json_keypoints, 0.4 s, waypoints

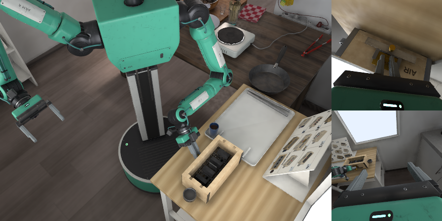R 392 -437 427, 78 49 -40, 53 -85 -1, 110. L 489 117 73, 70 21 -68, -50 83 -25, 13. Base. Camera 1096 -146 1242, -61 13 -78, 29 96 -6
{"right": {"points": [299.2, -495.4, 474.6, 358.0, -381.5, 427.8, 426.7, -491.9, 425.9]}, "left": {"points": [404.9, 91.3, 154.4, 481.0, 130.6, 68.7, 497.1, 103.5, 76.8]}, "base": [0.0, 0.0, 0.000]}

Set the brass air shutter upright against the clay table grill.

{"right": {"points": [299.0, -495.3, 474.7, 357.8, -381.4, 427.9, 426.5, -491.8, 426.2]}, "left": {"points": [404.1, 90.8, 154.9, 476.4, 136.4, 67.4, 500.0, 96.9, 79.2]}}
